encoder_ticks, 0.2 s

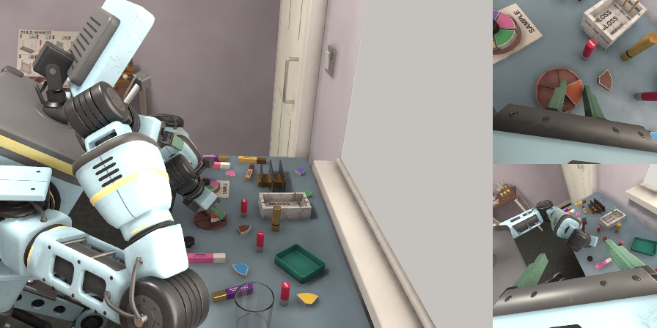R joints 114 49 -15 141 -72 90 40, 330 -148 1130, 43 71 -56, 84 -54 -5, 110. L joints 115 8 -88 107 -132 111 114, 507 9 827, 55 23 -80, 39 -92 0, 31. Torso joints 299. Base. Camera 273 -913 1450, 29 85 -44, 95 -31 4
3346,2607,1881,3658,1231,3071,2506,110,3351,2138,1045,3271,546,3316,3349,31,299,0,0,2048

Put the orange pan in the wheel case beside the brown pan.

3345,2607,1882,3658,1231,3071,2506,110,3351,2139,1039,3271,546,3310,3351,28,299,0,0,2048
